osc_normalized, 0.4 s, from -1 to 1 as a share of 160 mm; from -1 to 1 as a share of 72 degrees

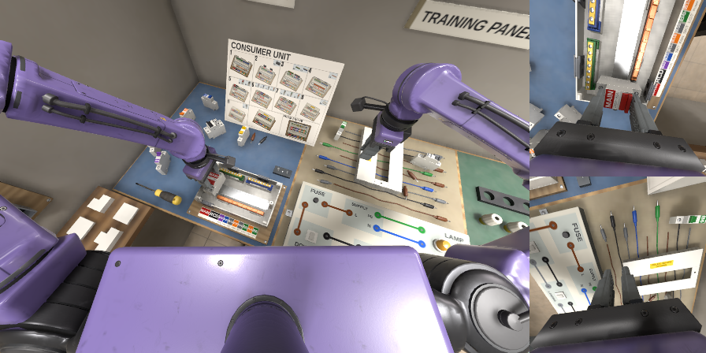R 401 -298 190, 0 -1 -100, 93 -36 0, 18. L 363 175 97, 0 0 -100, -93 36 0, 44. Base. Head 0 64. Camera 112 0 621, 44 0 -90, -1 -100 0

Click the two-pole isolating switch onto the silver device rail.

[0.000, 0.000, 0.000, 0.000, 0.000, 0.000, 0.62, -0.001, 0.005, -0.058, 0.000, 0.000, 0.000, 0.27, 0.000, 0.000, 0.000, 0.000, 0.000]
